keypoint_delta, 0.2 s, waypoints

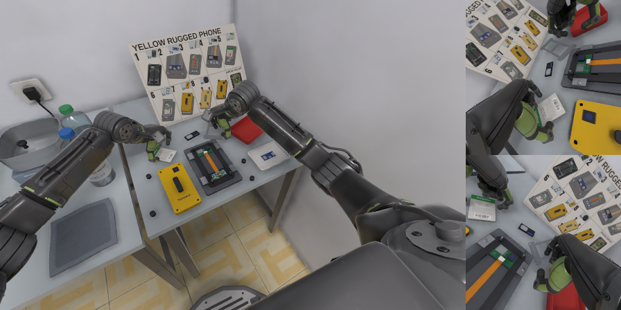R -45 488 526, 0 100 0, -58 0 81, 19, tips 17 23 107, 17 71 107, 6 44 74, -10 40 66, -22 39 60. L -238 515 461, 0 100 0, -27 0 -96, 39, tips 15 -10 115, 15 -83 116, 7 -44 74, -10 -41 66, -21 -39 60. Base. Head -23 49. Camera 537, 0 76 65, 100 0 0

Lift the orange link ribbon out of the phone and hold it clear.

R545500481501500493500501503t500499500m500500499l500500500 L500500500t500500500i500500500m500500500r500500499l500500500 B500500500
